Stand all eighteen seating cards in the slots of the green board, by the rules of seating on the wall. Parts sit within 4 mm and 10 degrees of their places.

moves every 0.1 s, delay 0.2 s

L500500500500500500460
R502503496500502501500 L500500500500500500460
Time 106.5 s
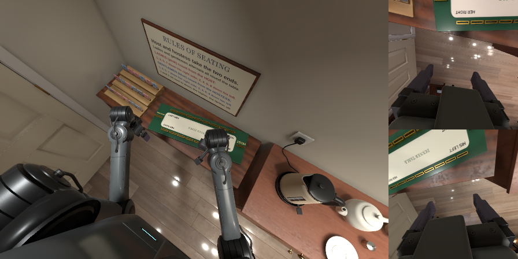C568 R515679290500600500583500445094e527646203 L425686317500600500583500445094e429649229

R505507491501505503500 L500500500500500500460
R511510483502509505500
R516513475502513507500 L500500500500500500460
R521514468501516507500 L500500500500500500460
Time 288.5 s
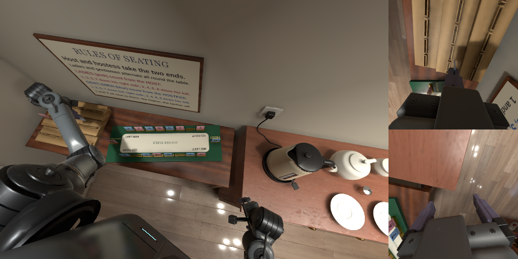C569 R556686225500600500525500403094e534643139 L347683337500600500516500599002e405642267

L556499497500498500500e519511478
L556498497500498499500e517509480
L556498498499498499500e513506482
L555498498499498500500e509505484
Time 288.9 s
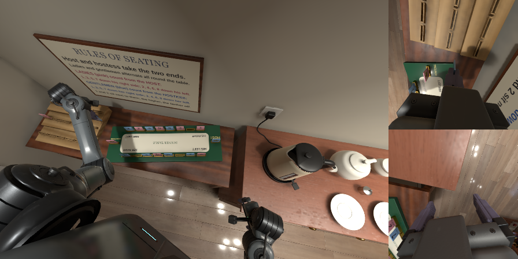C569 R556686225500600500525500403094e534642139 L372682336500600500513500599002e413647257

L555498497500498500500e507504485
L555498497500498499500e505503488
L555498498500497499500
L554497498
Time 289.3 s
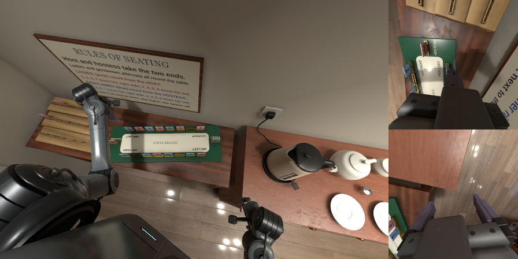C569 R556687225500600500525500403094e534643139 L396681335499600500510500599002e416648251

L554497497500498499500
L555498498500498499500
L555498498500498500500
L555497498500498500500
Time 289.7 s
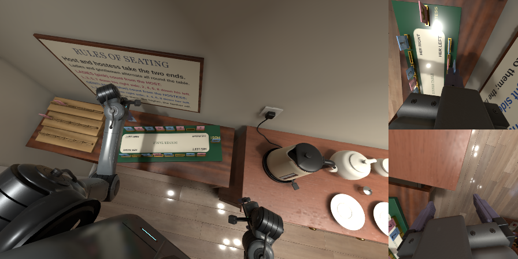C569 R556687225500600500525500403094e534643139 L421680334500600500507500600002e417649249

L554497498500498499500
L555497498500498499500
L555497498500498499500
L554497498500498500500
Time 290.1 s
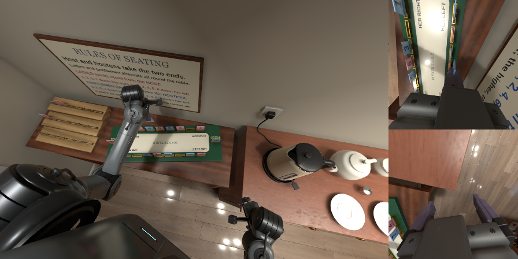C569 R556686225500600500525500403094e534643139 L445679333500600500504500600002e419649254

L555498498500498500500
L555499498500498499500
L554503497500498499500
L550514497
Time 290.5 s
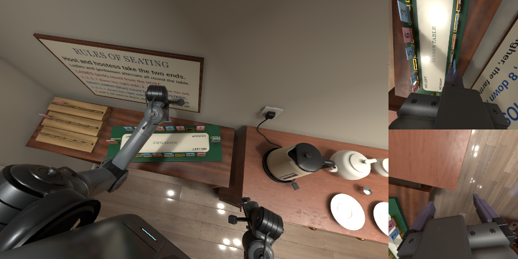C569 R556686225500600500525500403094e534643139 L469678333499600500500500600002e426648262

L544526498500499499500
L532536498500498499500
L519540499
L508534499
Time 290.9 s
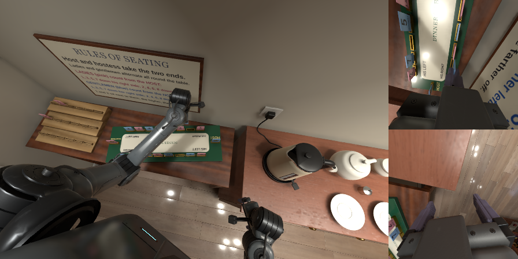C569 R556686225500600500525500403094e534643139 L490686332500600500498500600002e438647264

L502523500
L500511500
hold
hold
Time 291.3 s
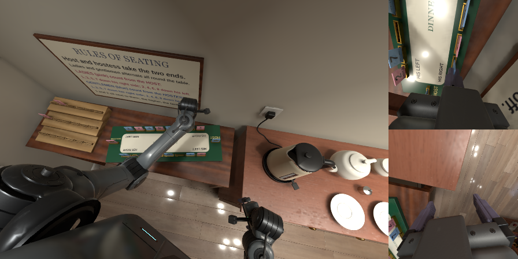C569 R556686225500600500525500403094e534643139 L494699332500600500497500600002e442648261

hold
L499501501
L500503501
L500505501
L500505500
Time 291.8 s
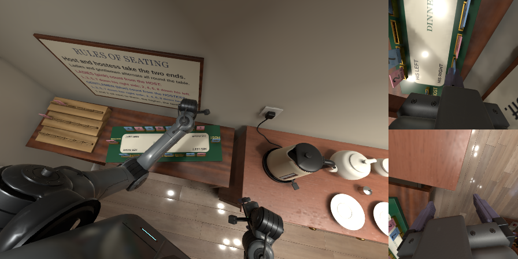C569 R556686225500600500525500403094e534643139 L493699332500600500497500600002e442648260

L500505500
L500505500
L500505500
L500505500
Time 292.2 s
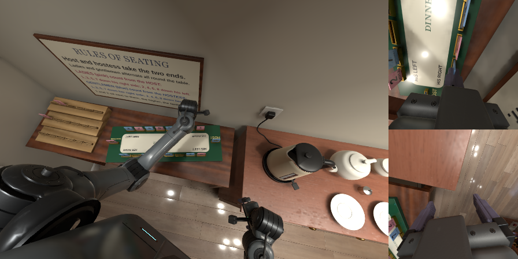C569 R556686225500600500525500403094e534643139 L494702332500600500497500600002e443648260

L500505500
L500505500
L500505500
hold
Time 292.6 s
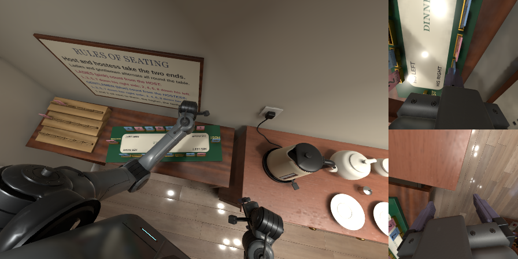C569 R556686225500600500525500403094e534643139 L494704332500600500497500600002e444648259

L500501500500500500518
hold
hold
hold
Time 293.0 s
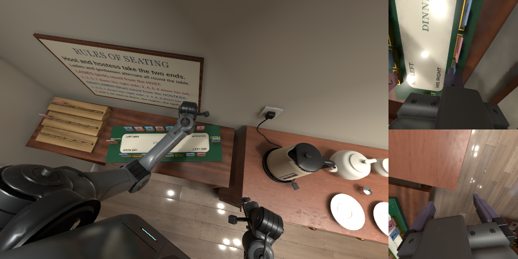C569 R556686225500600500525500403094e534643139 L494705332500600500497500600002e444648259

hold
hold
hold
hold
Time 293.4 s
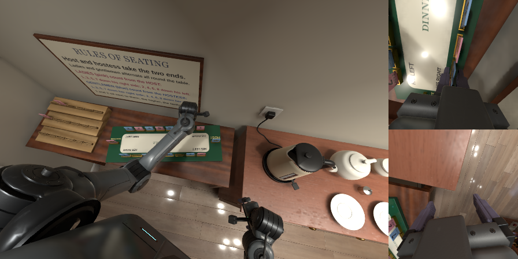C569 R556686225500600500525500403094e534643139 L494705332500600500497500600020e444648259

hold
hold
L500493500
L499485500
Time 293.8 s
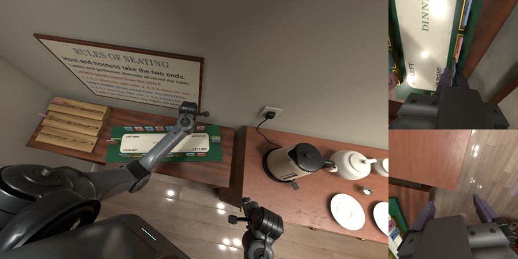C569 R556686225500600500525500403094e534643139 L494705332500600500497500600020e444648259

L497478501
L492475501
L479480504
L466488506
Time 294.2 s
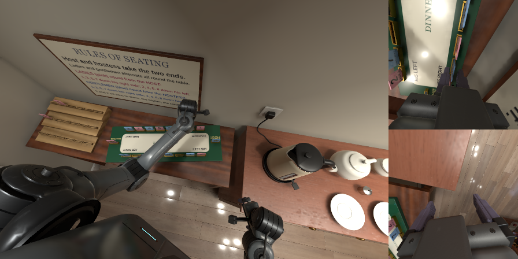C569 R556686225500600500525500403094e534643139 L493698332500600500497500600020e440648261

L457495508
L454500509
L456503508
L462505507
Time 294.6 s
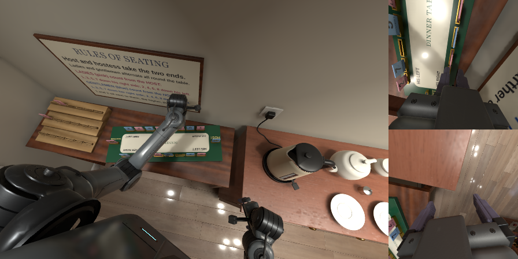C569 R556686225500600500525500403094e534643139 L477693335501600500497500600020e432649259

L472504505
L483502504
L492501502
hold
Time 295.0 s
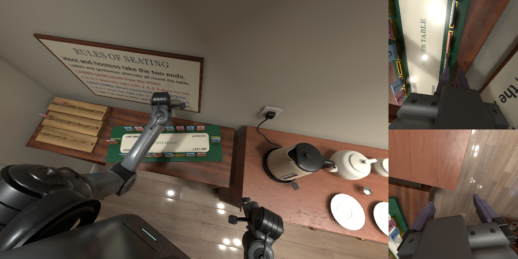C569 R556686225500600500525500403094e534643139 L462694337501600500497500600020e430649256

hold
hold
B501502504
B505507514
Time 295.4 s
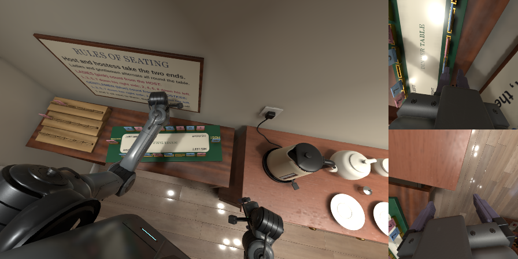C569 R556686225500600500525500403094e534643139 L461695338500600500497500600020e430649256

L499500501 B509513528
B514520543
B517526555
B520530563
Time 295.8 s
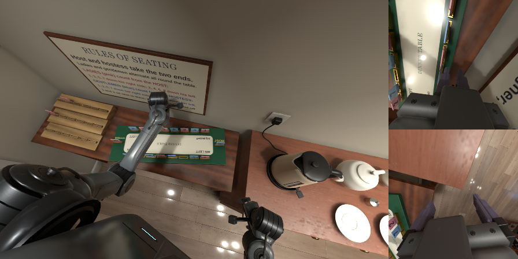C568 R554689232500600500527500404094e534645145 L457697342500600500495500600020e427652259

B521532568
B522533570
B521533569
B520530565
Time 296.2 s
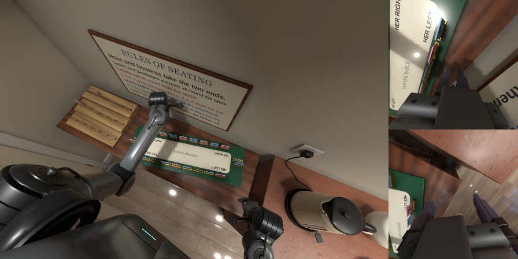C568 R549686235500600500528500404094e530642147 L451694344501600500494500600020e422649261

B517526557
B514521546
B510515533
B506508518
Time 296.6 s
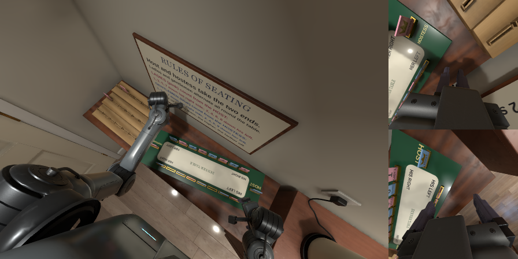C568 R552686230500600500526500403094e532643143 L456695341501600500496500600020e426649258

hold
hold
hold
hold
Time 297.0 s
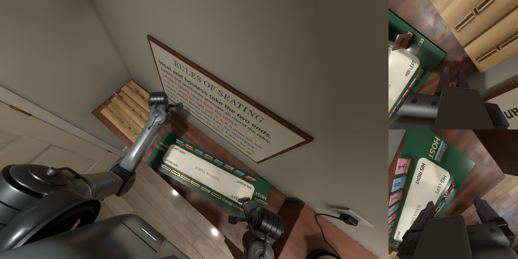C568 R555687227500600500523499403094e532644140 L462696340501600500499500600020e429650259

hold
hold
hold
L495497505500502500500
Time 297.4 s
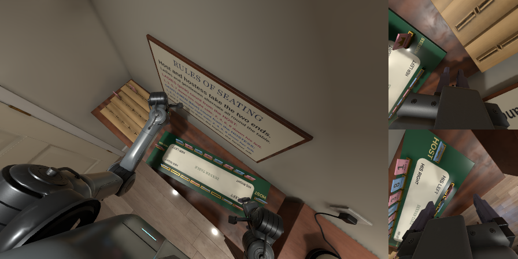C568 R555687227500600500524500403094e532643141 L461696340500600500498500600020e429650259

L489495511500504500500
L480493520500507500500
L473492527500510500500
L468492532500511500500
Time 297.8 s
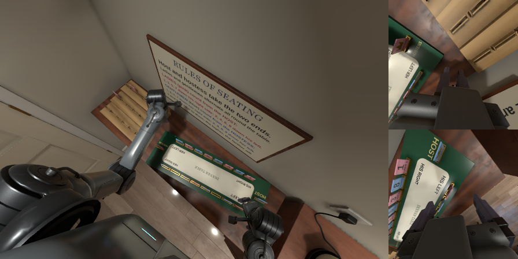C568 R555687227500600500524500403094e532643141 L456694345500600500505500600020e429650262

L466492534500512500500
L465493535500513500500
L464493535500513500500
L464493535501512500500
